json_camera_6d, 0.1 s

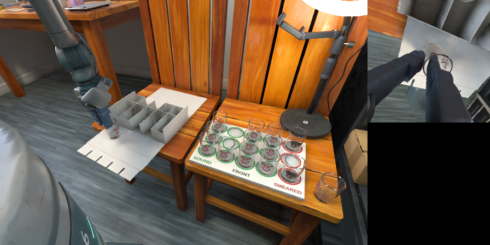R -278 5 704, 15 80 58, 88 15 -44, 9. Base. Camera 901, -7 -78 -62
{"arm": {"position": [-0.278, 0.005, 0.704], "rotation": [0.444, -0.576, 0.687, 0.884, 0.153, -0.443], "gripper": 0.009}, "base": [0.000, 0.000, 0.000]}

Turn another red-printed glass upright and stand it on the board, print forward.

{"arm": {"position": [-0.280, -0.009, 0.694], "rotation": [0.443, -0.576, 0.686, 0.884, 0.153, -0.443], "gripper": 0.007}, "base": [0.000, 0.000, 0.000]}
